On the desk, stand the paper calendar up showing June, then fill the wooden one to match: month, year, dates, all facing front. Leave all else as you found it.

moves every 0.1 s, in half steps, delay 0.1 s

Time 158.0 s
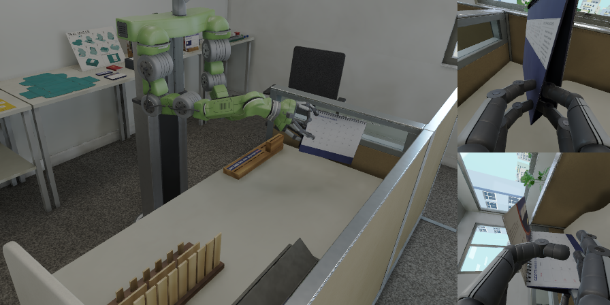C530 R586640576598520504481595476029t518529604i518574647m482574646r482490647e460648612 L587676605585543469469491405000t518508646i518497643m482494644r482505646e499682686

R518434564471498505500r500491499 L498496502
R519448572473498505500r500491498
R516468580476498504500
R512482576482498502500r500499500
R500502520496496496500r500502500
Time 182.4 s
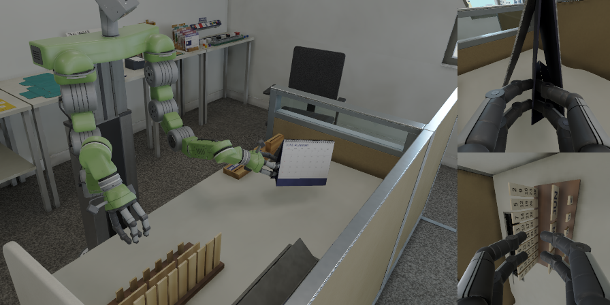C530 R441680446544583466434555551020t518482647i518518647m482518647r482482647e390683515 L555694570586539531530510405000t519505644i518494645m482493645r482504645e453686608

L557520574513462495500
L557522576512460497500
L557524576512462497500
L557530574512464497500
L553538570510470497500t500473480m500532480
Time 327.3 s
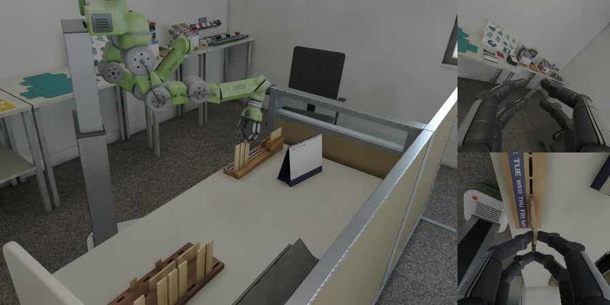C530 R524694627478591466580497440000t519495646i518511646m482505645r482495645e468632615 L428623780471515595575442532020t519518647i518482647m482482647r482518647e393660689

R498500500
R498502500
hold
hold
Rt500516492i500474486m500480488r500520488
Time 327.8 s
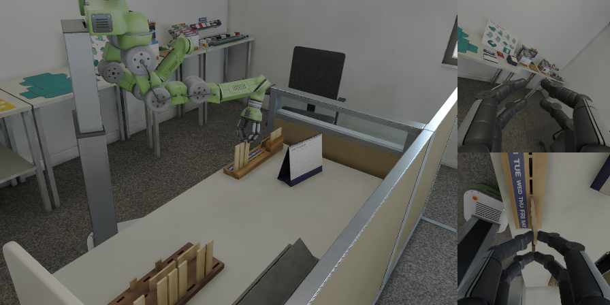C530 R524694627478592466580497440000t519495646i518511646m482505645r482495645e468632615 L428623780471515595575442532020t519518647i518482647m482482647r482518647e393660689

Rt500507497i500488495m500490496r500509496
Rt500499500i500500501m500500501r500500501
Ri500501500m500501500r500499500
Rt500499500i500501500m500501500r500499500
Rt500498499i500502499m500502499r500498499
Rt500496499i500503499m500503499r500497499
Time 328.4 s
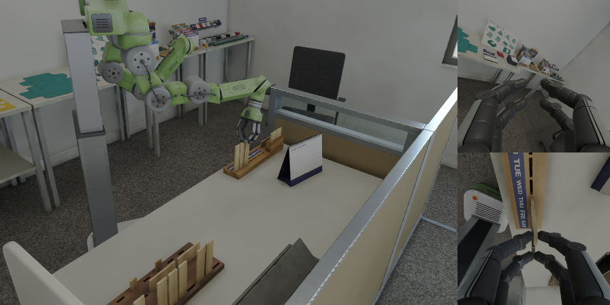C530 R524695627478591466580497440004t519493647i518513647m482507646r482492646e468632615 L428623780471515595575442532020t519518647i518482647m482482647r482518647e393660689

Rt500488499i500509499m500510500r500490500
Rt500488500i500510500m500512501r500488501
Ri500507500m500510501
Ri500501501
Ri500499500m500503500
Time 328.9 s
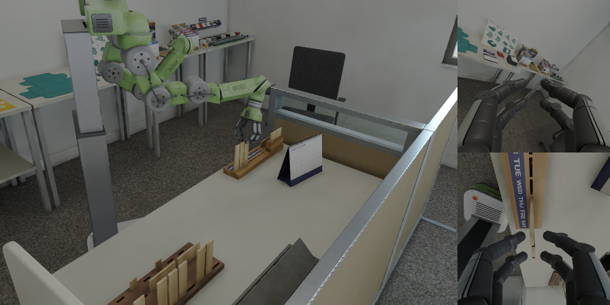C530 R524695627478591466580497440027t519480646i518523646m482519647r482481646e468632615 L428623780471515595575442532020t519518647i518482647m482482647r482518647e393660689

Rr500499500
R498496498i500499500
R498494498
R498488498
R498480500
R498470500
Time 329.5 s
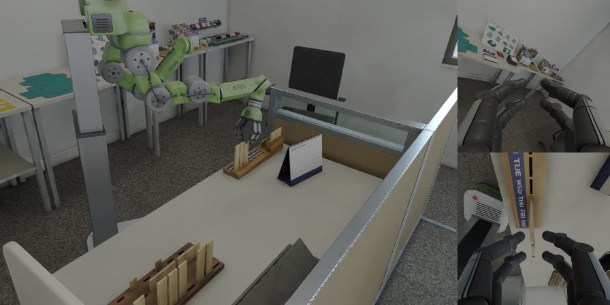C530 R524694627478591466580497440026t519479646i518521647m482521647r482479647e468632615 L428623780471515595575442532020t519518647i518482647m482482647r482518647e393660689

R498462498
R495464467
R492474425498500500500e480504464 Le502498500
R487486394e471520449
R488494384498500498500e469522447
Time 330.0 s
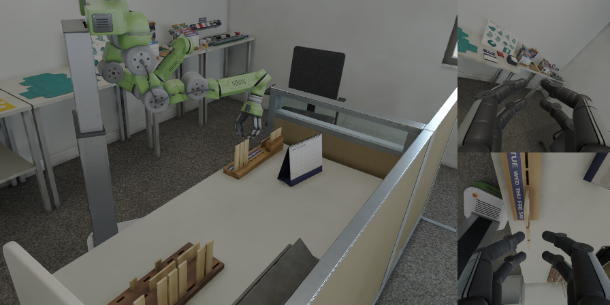C530 R523686621478591466580497441026t519479646i518521647m482521647r482479647e466628611 L428623780471515595575442532020t519518647i518482647m482482647r482518647e393660689

R488500382e471516449
R488502384496500498500e473512453
R488500384e474514457
R488500384496500498500e478524460 Le502500502
R488500386
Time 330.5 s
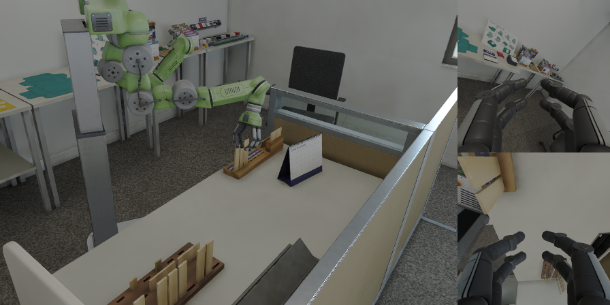C530 R521686591480592465580495441026t519479646i518521647m482521647r482479647e457633598 L428623779471515595575442532020t519518647i518482647m482482647r482518647e393660689

R486500386496502498500
R484502386
R482502386496500498500
R480500385
R475500387496500498500
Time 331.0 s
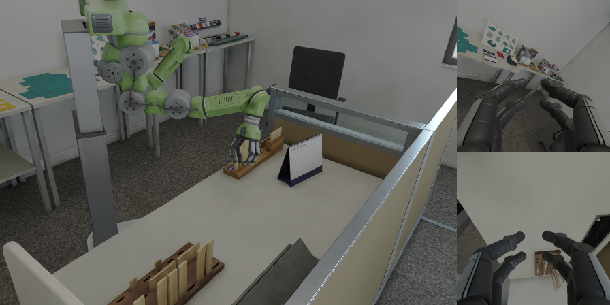C530 R518686561481591464580492440026t519479646i518521647m482521647r482479647e453639588 L428623779471515595575442532020t519518647i518482647m482482647r482518647e393660689

R473500389
R471500388496500498500
R469500390496500496500
R467500390
R465500392496500498500
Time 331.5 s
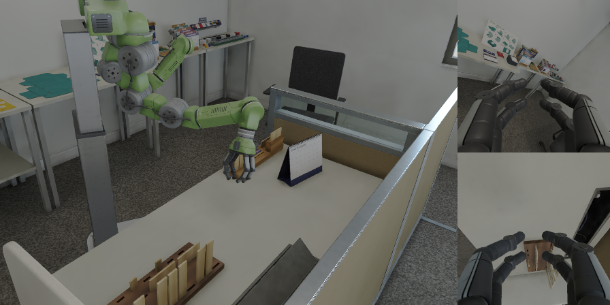C530 R511687531483591462579490440026t519479646i518521647m482521647r482479647e450645579 L428623779471515595575442532020t519518647i518482647m482482647r482518647e393660689

R463500392496500498500
R459500393496500498500
R455498393496500496500
R452500397
R450500396496500498500
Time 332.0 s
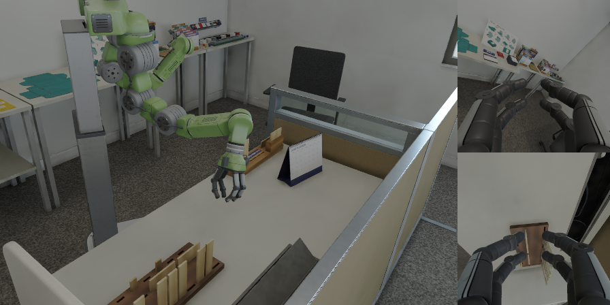C530 R501687503485591461579487440026t519479646i518521647m482521647r482479647e448647569 L428623779471515595575442532020t519518647i518482647m482482647r482518647e393660689

R450500398496500498500
R448500398496500496500
R446498400
R446498400496500498500
R446500400496500498500
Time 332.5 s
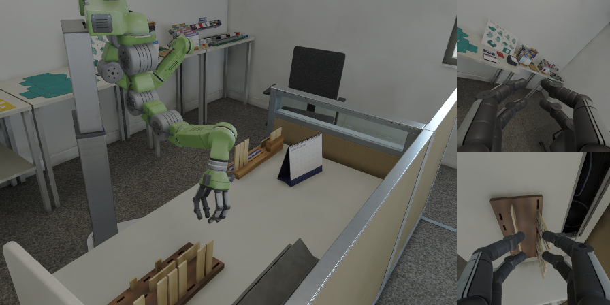C530 R488688476487590459578485440026t519479646i518521647m482521647r482479647e446647557 L428623779471515595575442532020t519518647i518482647m482482647r482518647e393660689

R446500398496500496500
R446498400
R446498400496500498500
R446500400496500498500
R448500402496500496500
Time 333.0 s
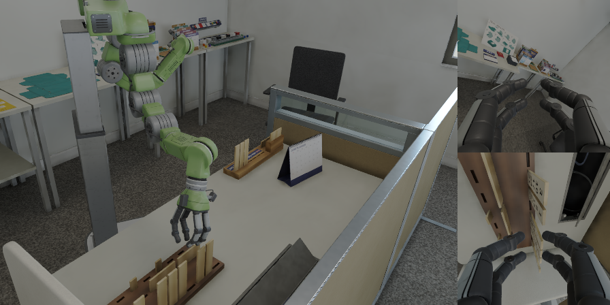C530 R474688449488590458578482440026t519479646i518521647m482521647r482479647e444643542 L428623779471515595575442532020t519518647i518482647m482482647r482518647e393660689

R454506417
R465514434
R478514458
R490508477498500498500
R495502491
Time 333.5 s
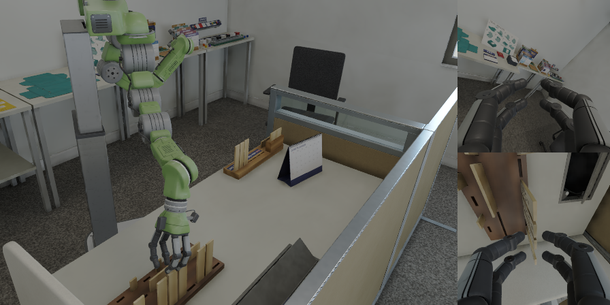C530 R464691429489590457578480440026t519479646i518521647m482521647r482479647e442635528 L428623779471515595575442532020t519518647i518482647m482482647r482518647e393660689

hold
hold
hold
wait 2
R500498502
R502496504
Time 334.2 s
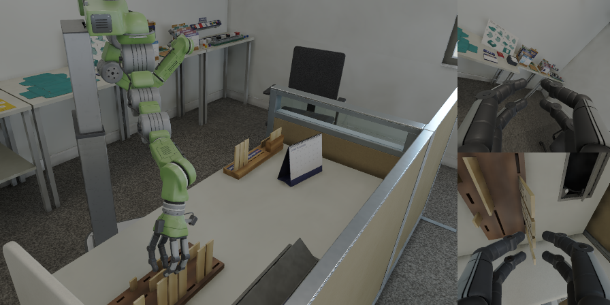C530 R463691428490590457577480440026t519479646i518521647m482521647r482479647e441635527 L428623779471515595575442532020t519518647i518482647m482482647r482518647e393660689

hold
hold
hold
R496506502t500503500i500496500m500496500r500504500
R496514504t500504500i500495500m500495500r500505500
R496518504t500504500i500495500r500505500
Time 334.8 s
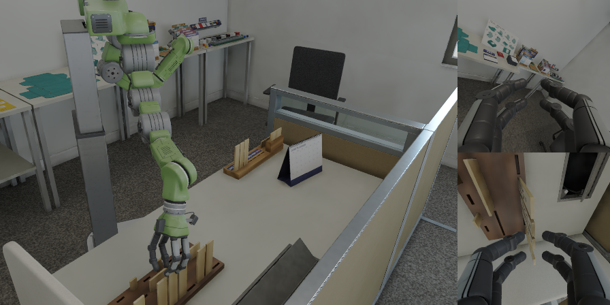C530 R464691428490590457577479440024t519480646i518520647m482520647r482480647e442635527 L428623779471515595575442532020t519518647i518482647m482482647r482518647e393660689

R498518502t500504500i500495500m500495500r500505500
Rt500504500i500495500m500495500r500505500
Rt500504500i500495500m500495500r500505500
Rt500504500i500494500m500495500r500505500
R498498502t500504500i500494500m500495500r500505500
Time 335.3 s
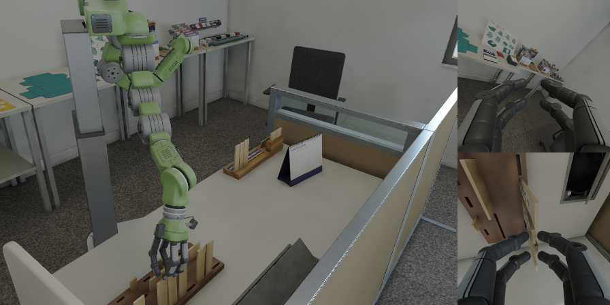C530 R464695428490590457577480440010t519487646i518513647m482513647r482488647e441636527 L428623779471515595575442532020t519518647i518482647m482482647r482518647e393660689

Rt500504501i500494500m500495500r500505500
Rt500499501i500499500m500495500r500505500
Rt500501499i500497498m500498499r500502499
Rt500508496i500487494m500490495r500510495
Rt500515492i500478489m500481489r500519489
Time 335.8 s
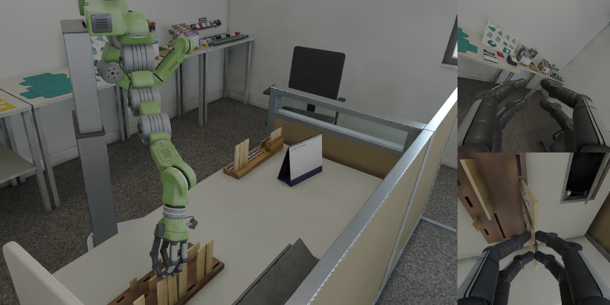C530 R464695428490590457577479440004t519489647i518509647m482507647r482493647e441636527 L428623779471515595575442532020t519518647i518482647m482482647r482518647e393660689

Rt500519491i500474486m500476486r500524486
Rt500518491i500475486
R500490502
R500484502
R498474502m500478487
R493470505
